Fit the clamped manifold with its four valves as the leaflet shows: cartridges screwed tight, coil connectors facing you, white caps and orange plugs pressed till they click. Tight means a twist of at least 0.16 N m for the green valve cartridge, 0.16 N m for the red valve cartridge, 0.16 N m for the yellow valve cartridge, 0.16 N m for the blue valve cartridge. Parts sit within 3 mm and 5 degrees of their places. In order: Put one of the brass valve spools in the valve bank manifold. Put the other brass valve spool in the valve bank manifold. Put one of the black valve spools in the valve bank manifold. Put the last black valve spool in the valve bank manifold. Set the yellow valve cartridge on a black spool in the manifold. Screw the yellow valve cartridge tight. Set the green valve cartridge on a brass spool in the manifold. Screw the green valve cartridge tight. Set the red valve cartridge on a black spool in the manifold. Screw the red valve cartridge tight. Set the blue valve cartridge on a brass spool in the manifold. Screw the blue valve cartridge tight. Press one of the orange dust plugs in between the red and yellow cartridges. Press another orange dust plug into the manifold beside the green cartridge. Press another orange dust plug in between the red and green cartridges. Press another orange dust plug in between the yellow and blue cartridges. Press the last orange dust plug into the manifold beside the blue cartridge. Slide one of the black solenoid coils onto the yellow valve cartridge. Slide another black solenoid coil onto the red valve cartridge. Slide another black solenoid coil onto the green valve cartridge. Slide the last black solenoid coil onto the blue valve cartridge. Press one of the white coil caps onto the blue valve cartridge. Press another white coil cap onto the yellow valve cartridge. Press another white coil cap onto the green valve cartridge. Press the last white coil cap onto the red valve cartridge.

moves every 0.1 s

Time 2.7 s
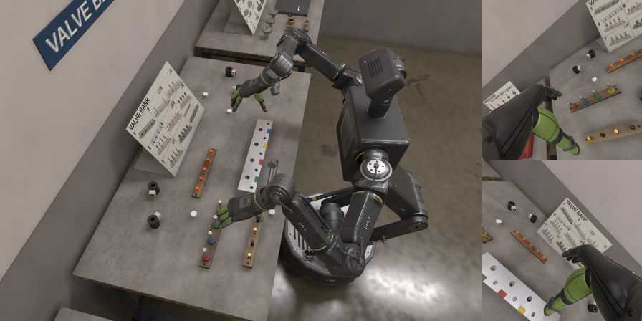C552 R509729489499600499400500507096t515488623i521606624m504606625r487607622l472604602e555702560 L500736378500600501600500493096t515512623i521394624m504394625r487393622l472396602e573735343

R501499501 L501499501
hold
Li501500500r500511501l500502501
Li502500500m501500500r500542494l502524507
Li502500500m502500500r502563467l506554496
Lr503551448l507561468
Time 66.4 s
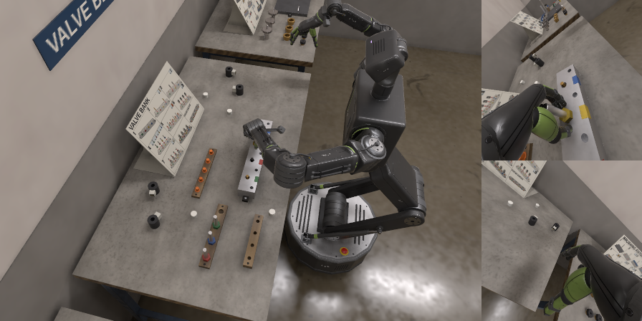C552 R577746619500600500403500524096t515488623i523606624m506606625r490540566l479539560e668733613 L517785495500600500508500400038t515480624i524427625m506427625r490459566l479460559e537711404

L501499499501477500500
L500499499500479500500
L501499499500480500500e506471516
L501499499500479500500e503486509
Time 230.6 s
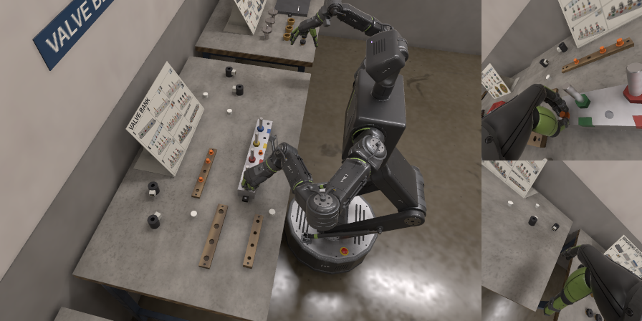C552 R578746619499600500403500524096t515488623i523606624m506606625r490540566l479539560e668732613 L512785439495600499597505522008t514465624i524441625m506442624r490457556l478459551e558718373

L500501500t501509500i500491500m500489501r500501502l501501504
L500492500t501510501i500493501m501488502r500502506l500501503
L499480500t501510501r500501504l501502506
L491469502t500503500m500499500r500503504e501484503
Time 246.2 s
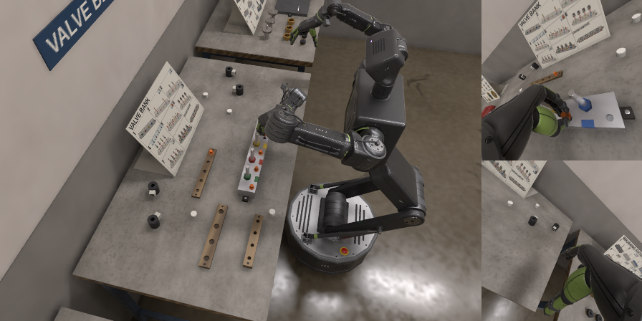C552 R577746619500600500403500524096t515488623i523606624m506606625r490540566l479539560e668732613 L527780505496600499597504522005t515464624i524444625m506444625r490457556l478459551e533704443

hold
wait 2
L501500498
L502502497
L503504496
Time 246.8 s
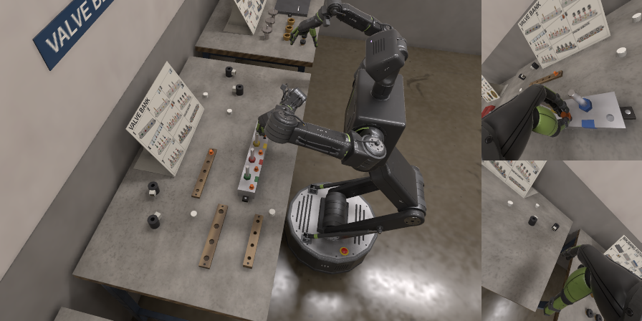C552 R577746619500600500403500524096t515488623i523606624m506606625r490540566l479539560e668732613 L527780504496600499597504522005t515464624i524444625m506444625r490457556l478459551e533705443

L502503497
L501501499
L500502499
L499503497
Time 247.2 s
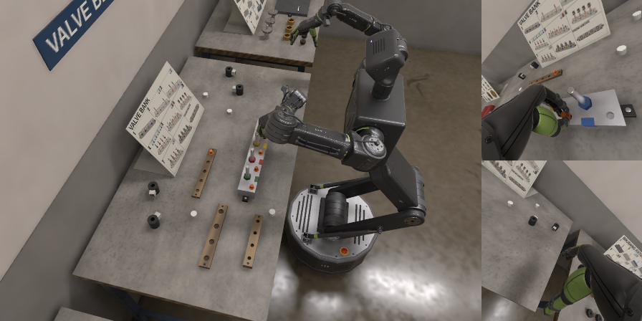C552 R577746619500600500403500524096t515488623i523606624m506606625r490540566l479539560e668732613 L528782504496600499597504522005t515464624i524444625m506444625r490457556l478459551e532705443

L499504497
L500505499
L501505500
L501505500m499506497
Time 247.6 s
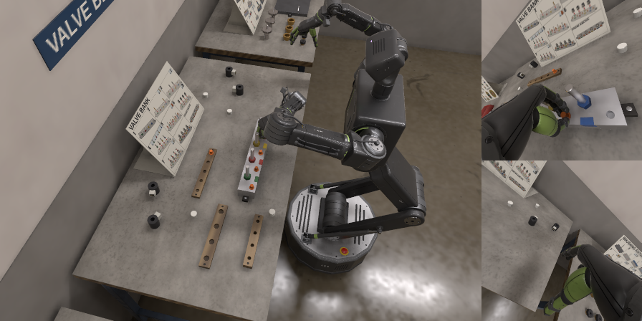C552 R577746619500600500403500524096t515488623i523606624m506606625r490540566l479539560e668732613 L527784504496600499597504522005t515464624i524444625m506444625r490457556l478459551e532707443

L501505499
L501506499
Lt502487496i498508497m500507497
Lt502486495i498509497m500508496
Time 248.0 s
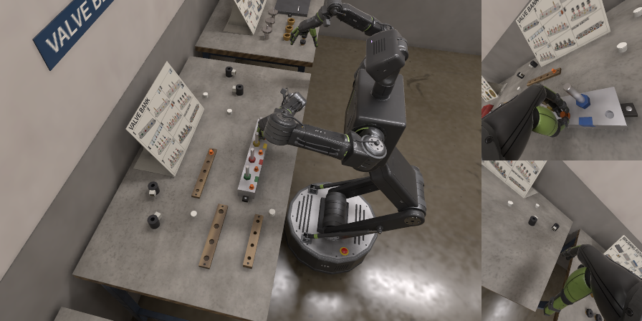C552 R577746619499600500403500524096t515488623i523606624m506606625r490540566l479539560e668732613 L527785504495600499597505522004t515463623i524444625m506444625r490457556l478459551e532708443

L501505499
hold
Lt502487496
L501504499t501494498i499504498m500504498
L501503499t500501500i500499500m500500501
Lt500503500i500498500m500498500
Lt500504500i500496500m500496500
Lt500508500i501490499m500490500r500501502l500501502
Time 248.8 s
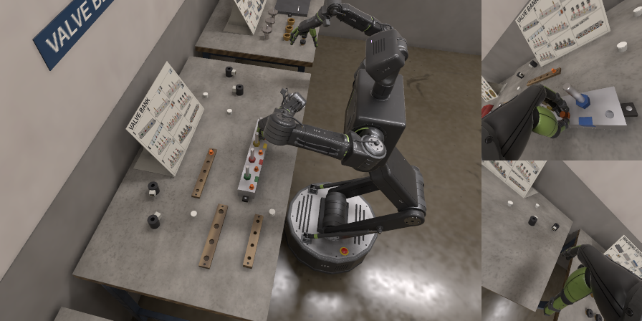C552 R577746619500600500403500524096t515488623i523606624m506606625r490540566l479539560e668732613 L527785504496600499597504522009t515466623i525442625m506443624r490457556l478459551e532708443

Lt500507501i500489500m500488502r500503504l501503503
L501495499t500506501i499494500m501488502r500502506l500502505
L500484498m501495501r500501503
L498468497500502500500m500501500r500500502l500500502e506479491
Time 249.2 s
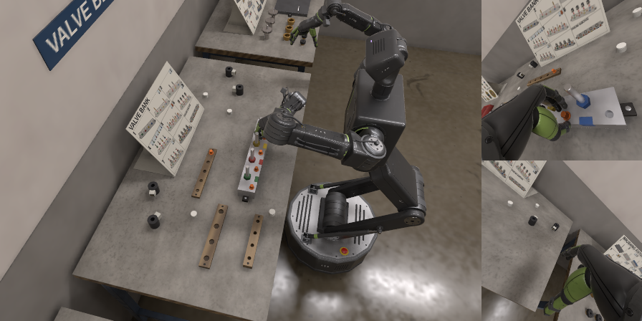C552 R577746619500600500403500524096t515488623i523606624m506606625r490540566l479539560e668732613 L528783504496600499597504522026t515473624i524433625m506430625r490460561l478461556e532707443

L495455497500505501500m500503500r500500502l501500502e508473484
L486454495500510501500e508476473
L473460491500517500500r500500502e507484462
L462476489500522500500r500500502l500500502e504497456
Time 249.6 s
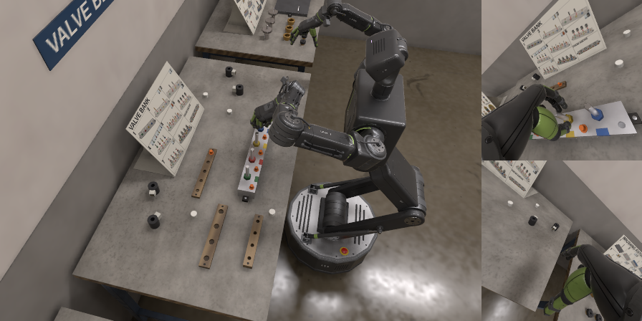C552 R577746619499600500403500524096t515488623i523606624m506606625r490540566l479539560e668732613 L521765502496600500600505507025t515473624i524433625m506433625r490460564l479461558e535697431

L456495487500524500500r500500502e501511458
L454510487500525500500r500500502e499521462
L455517488500526500500e499524467
L456520488500526501500e500523473
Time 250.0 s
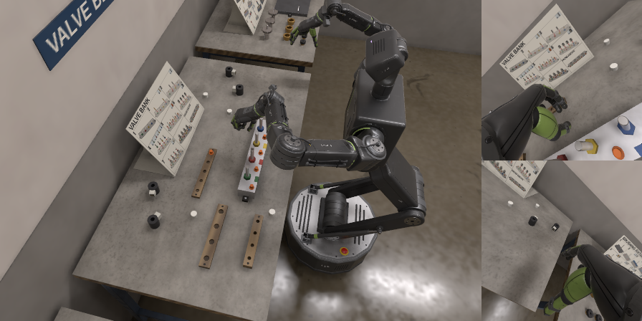C552 R577746619500600500403500524096t515488623i523606624m506606625r490540566l479539560e668732613 L502767497496600501595504470025t515473624i524433625m506433625r490460566l479461559e535704414

L457521488500526501500e500522479
L458522488500526500500
L458522488500525500500
L458522488501523500500
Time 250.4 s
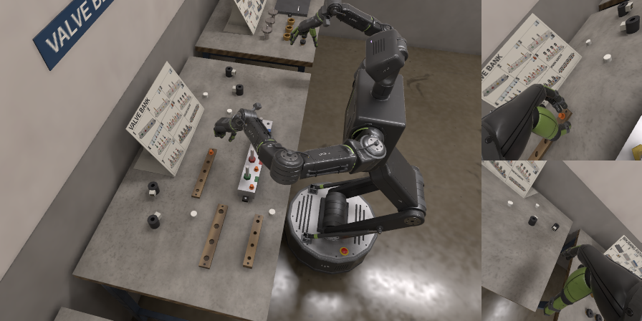C552 R577746619500600500403500524096t515488623i523606624m506606625r490540566l479539560e668732613 L483776493497600502577504436025t515473624i524433625m506433625r490460566l479461559e535713408

L460522489501520500500
L468521491501515501500
L482517494501509501500
L492512496
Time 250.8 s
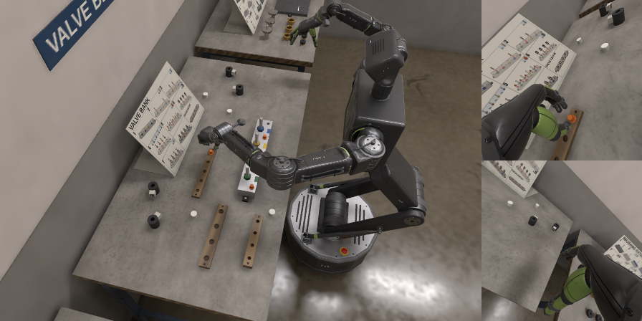C552 R577746619500600500403500524096t515488623i523606624m506606625r490540566l479539560e668732613 L469784489497600504561505421025t515473624i524433625m506433625r490460566l479461559e532724411

hold
hold
hold
hold
hold
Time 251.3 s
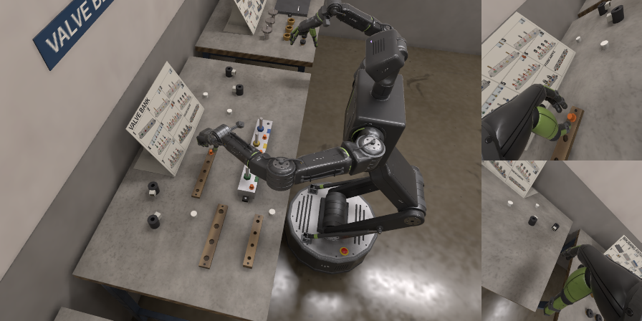C552 R577746619500600500403500524096t515488623i523606624m506606625r490540566l479539560e668732613 L468786489497600504560505420025t515473624i524433625m506433625r490460566l479461559e532725411

L501499499500501500500
hold
hold
L501507501t500496500i500504500m500505500
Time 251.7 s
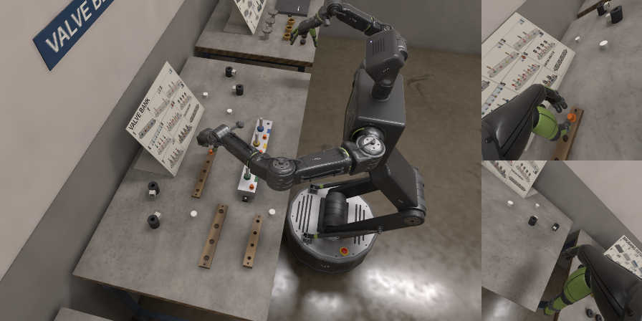C552 R577746619500600500403500524096t515488623i523606624m506606625r490540566l479539560e668732613 L468786489497600504560505420025t515473624i524433625m506433625r490460566l479461559e532726411

L500516502
L499518501500499500500t500496500i500504500m500505500
L499514500t500496500i500504500m500505500e498504504
L500507499500500500500t500496500i500504500m500505500
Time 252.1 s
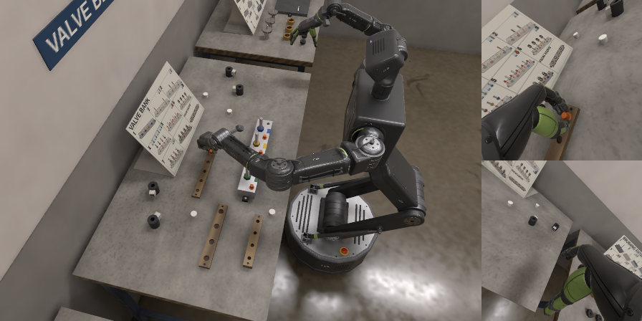C552 R577746619500600500403500524096t515488623i523606624m506606625r490540566l479539560e668732613 L468793490497600504560505420015t515469624i524438625m506439625r490460566l479461559e531729413

L501501499t500496500i500504500m500505500
Lt500496500i500504500m500505500
Lt500501500i500504500m500500499
Li500504500m500500499
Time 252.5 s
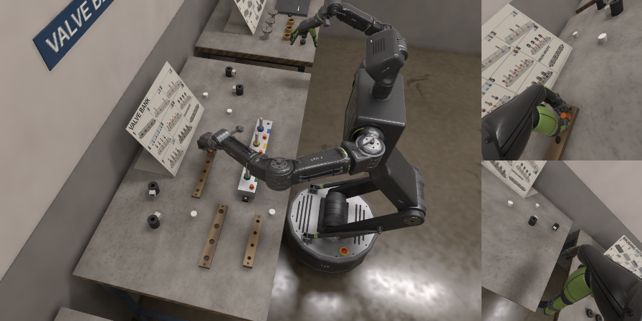C552 R577746619500600500403500524096t515488623i523606624m506606625r490540566l479539560e669732612 L468793490497600504560505420009t515466625i524443625m507443626r490460566l479461559e531729413

Li500505500
hold
Lt501493498i499502499m500503499r500500499
Lt501488497i498503498m499505498r500500497l501500497
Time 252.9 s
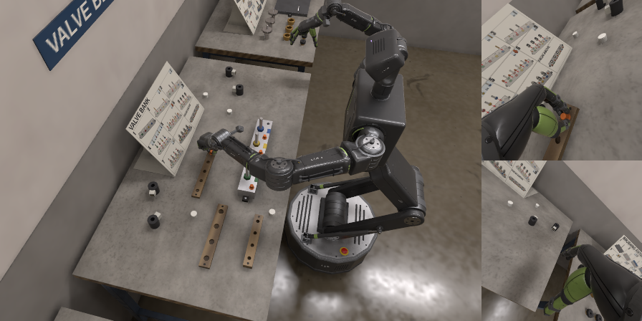C552 R577746619500600500403500524096t515488623i523606624m506606625r490540566l479539560e669732612 L468793490497600504560505420008t515467624i524446626m507442625r490460566l479461559e531729413

hold
L501497499t501489497i499505498m500505498r500500497
L502488500m500506497r500500497l501500497
L506478502500501500500t500490497
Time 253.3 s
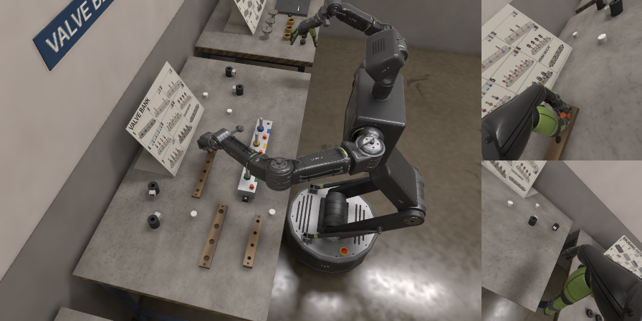C552 R577746619500600500403500524096t515488623i523606624m506606625r490540566l479539560e669732612 L468792490497600504560504420005t515465624i524446625m506443625r490460562l479461556e532728413

L520470510500504500500r500500497
L535468519500507500500r500500497l500500498
L544468525500510500500e503479497
L547471526500513500500t500488496i498505498m500507497r500499498l500499498e502480501
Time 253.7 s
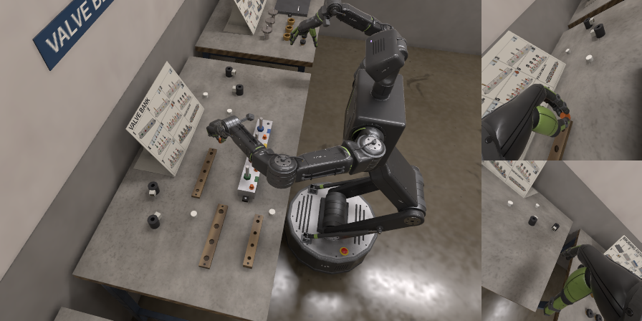C552 R577746619500600500403500524096t515488623i523606624m506606625r490540566l479539560e669732612 L481779498497600504552505415005t515465624i524447625m506443625r491460559l479461553e533720411

L547473526500514500500t500486496i498506498e502482503
L548473526500514499500t500485494i498507497m500508496r499499498l500499499
L548473526500515499500t500485495r499499499l500499499
L548473526500515500500t500488496i499505498m499508497r499499499
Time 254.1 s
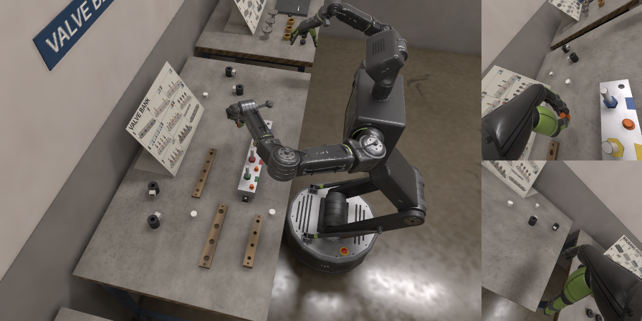C552 R577746619500600500403500524096t515488623i523606624m506606625r490540566l479539560e668732613 L502767510498600504532504406004t515464624i523447625m507443625r490459557l479460552e533713413

L549476527500514500500t500486495m499508496r500499499l500499499
L550484527500514499500t500490497i499503499m499506498r500499499e498489519
L548500527500513499500m500506497r500498499e497493521
L543518524500511500500e495503522
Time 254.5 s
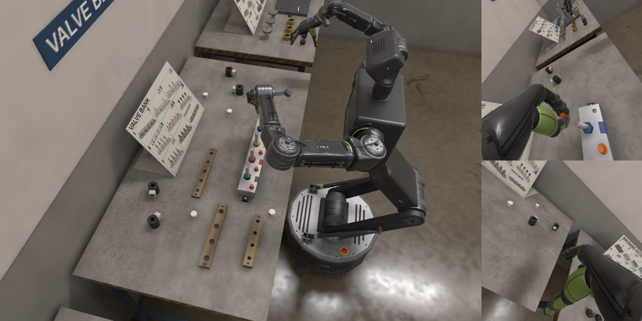C552 R577746619500600500403500524096t515488623i523606624m506606625r490540566l479539560e668732613 L523762522499600504512504401005t515464624i523446625m506443625r490458556l478459551e532708420

L530534516501508500500e494513517
L516542508501505499500e494519512
L506535502i499504498m500507497e496516507
L502524500501501500500
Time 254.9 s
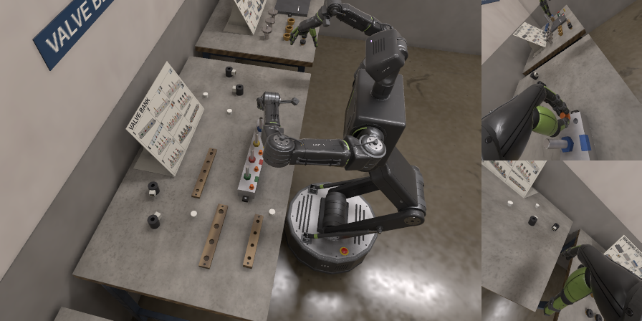C552 R577746619500600500403500524096t515488623i523606624m506606625r490540566l479539560e668732613 L532777527500600504504504400005t515465624i523446625m506443625r490457556l478459551e530715426

L501511499
Li500503499
hold
hold
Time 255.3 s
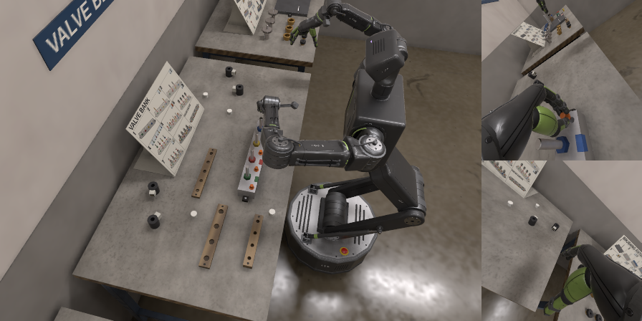C552 R577746619500600500403500524096t515488623i523606624m506606625r490540566l479539560e668732613 L532780527500600505503505400005t515465624i524447625m507443625r490457556l478459551e530716426

L500500498
L502501497
L503502495
L503502495
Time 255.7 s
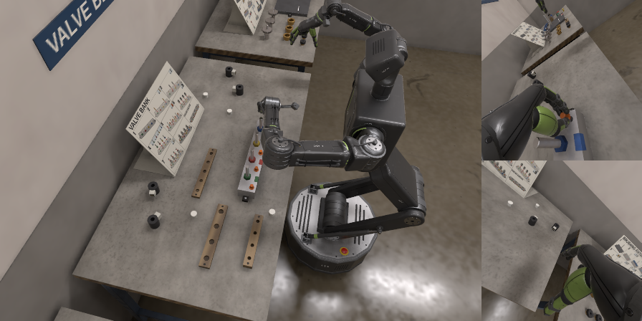C552 R577746619500600500403500524096t515488623i523606624m506606625r490540566l479539560e668732613 L533781526500600505503505400005t515465624i524447625m507443625r490457556l478459551e530717425

L502502497
L501501498
L499502500
L498503501
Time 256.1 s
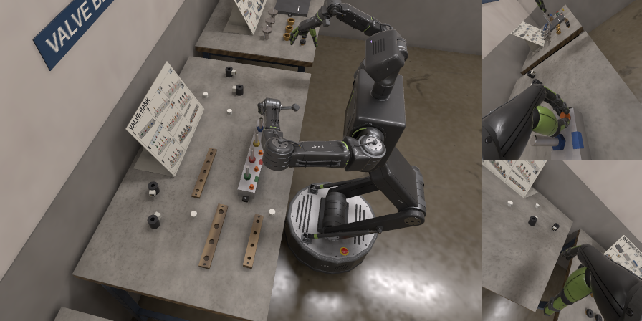C552 R577746619500600500403500524096t515488623i523606624m506606625r490540566l479539560e668732613 L533782525500600505503505400005t515465624i524447625m507443625r490457556l478459551e530717425

L500504500
L501504499
L501505498
L501505498
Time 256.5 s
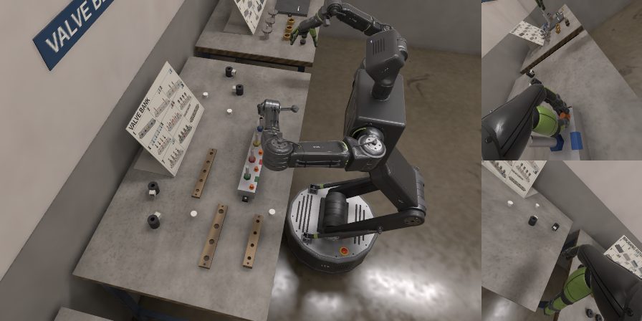C552 R577746619500600500403500524096t515488623i523606624m506606625r490540566l479539560e668732613 L533784526500600505503505400005t515465624i524447625m507443625r490457556l478459551e530719425

L500505498
L500507499t500488496m499508496
L500508499t500486495i499503499m499509496
Lt500485495i499504499m499509496
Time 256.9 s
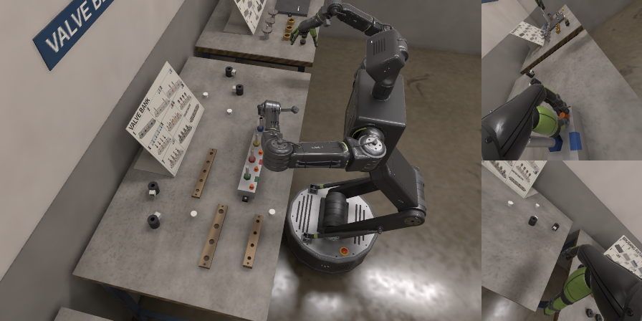C552 R578746619499600500403499524096t515488623i523606624m506606625r490540566l479539560e668732613 L533785526500600505503505400004t515465624i524447624m506443624r490457556l478459551e530719426

L500506498
hold
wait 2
R498499497498501500500
R497500494496501501500
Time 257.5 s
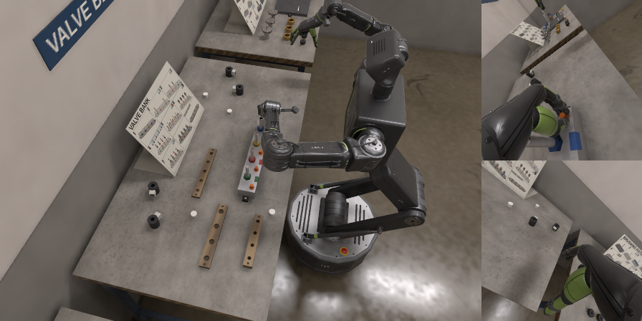C552 R577746619499600498403500525096t515488623i523606624m506606625r490540566l479539560e668732613 L533785526499600505503505400004t515464624i524447625m506443624r490457556l478459551e530719425

R495500492493502502500
R494501489490504503500
R493501486487505503500
R492500483484506504500e502496499
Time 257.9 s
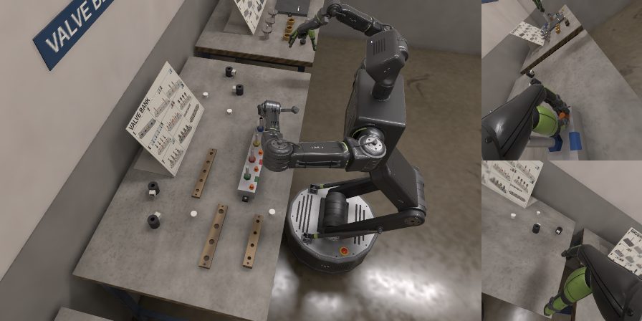C552 R574746613494598481405500530096t515488623i523606624m506606625r490540566l479539560e668732613 L533785526499600505503505400004t515464624i524447625m506443624r490457556l478459551e530719425

R490498481480508504500e505495498
R489497479477510504500e502496499
R488494478474511504500e503496499
R488493477471512503500e502496499
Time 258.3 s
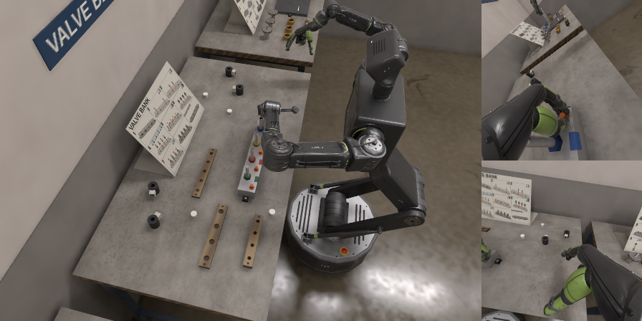C552 R570745604485587453409507541096t515488623i523606624m506606625r490540566l479539560e670730612 L533785526500600505503505400004t515464624i524447625m506443624r490457556l478459551e530719425

R486489478467514502500e503497499
R485485479463516501500e504496499
R485480481460518501500e505494497 Le500502502
R484477485456520500500e505494497
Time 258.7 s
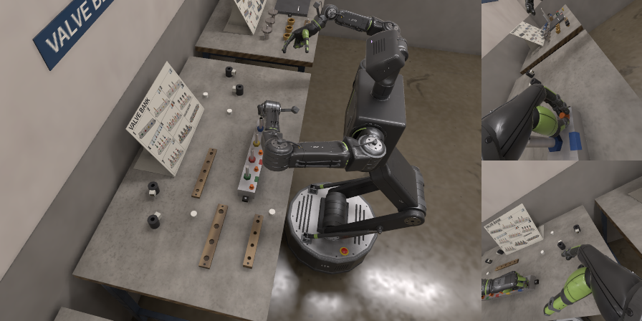C552 R563736593466544417422536551096t515488623i523606624m506606625r490540566l479539560e671728611 L533785526500600506503506400004t515464624i524447625m506443624r490457556l478459551e530719426

R484472490452520499500e507495496
R484467497450520499500e507493496
R485467504450520499500e507495496
R487465511450520500500e509496495
